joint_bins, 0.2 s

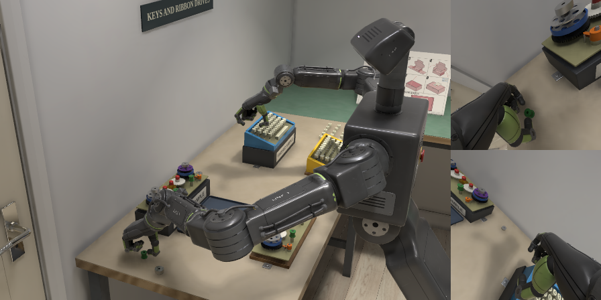R joints 83 74 -79 101 76 -59 20, 520 -367 999, 1 0 -100, 98 18 0, 32, tips 15 14 109, 15 79 109, 6 44 74, -10 40 66, -21 39 59. L joints 68 47 -85 85 47 -51 52, 595 263 833, 0 -1 -100, -100 -1 0, 16, tips 17 -25 107, 17 -69 108, 6 -43 74, -10 -40 66, -21 -39 60. Torso joints 424. Base. Camera -98 1248 1687, 37 -83 -41, -91 -41 0

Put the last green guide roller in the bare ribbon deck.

128 128 128 128 128 128 128 87 128 128 128 128 128 128 128 128 128 128 128 128 128 128 128 127 128 128 127 128 129 128 44 128 128 128 128 128 128 128 128 128 128 128 128 128 128 128 128 128 128 128
